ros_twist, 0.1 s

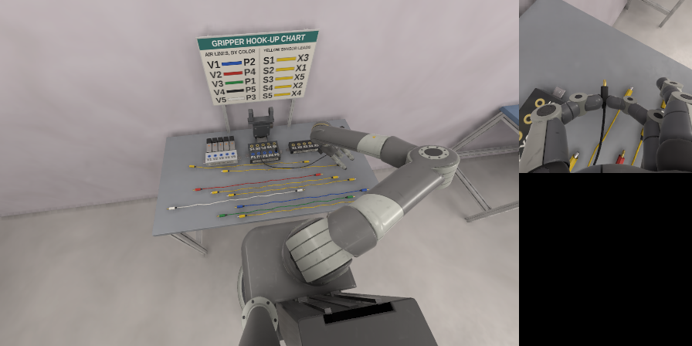R 582 -364 927, 18 -57 -80, -91 -41 8, 5, tips 0 -17 158, 30 95 176, 0 12 160, -30 106 172. Base. Camera 7 146 1763, 51 -8 -86, -15 -99 0

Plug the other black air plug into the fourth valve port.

twist: {linear: {x: -0.126, y: 0.165, z: 0.111}, angular: {x: 0.33, y: -0.02, z: -0.14}}
gripper: {position: 0.000}
thumb: {thumb_x: 0.000, thumb_y: 0.000, thumb_z: 0.000}
index: {index_x: 0.000, index_y: 0.000, index_z: 0.000}
middle: {middle_x: 0.000, middle_y: 0.000, middle_z: 0.000}
ring: {ring_x: 0.000, ring_y: 0.000, ring_z: 0.000}
cmd_vel: {linear: {x: 0.000, y: 0.000}, angular: {z: 0.00}}
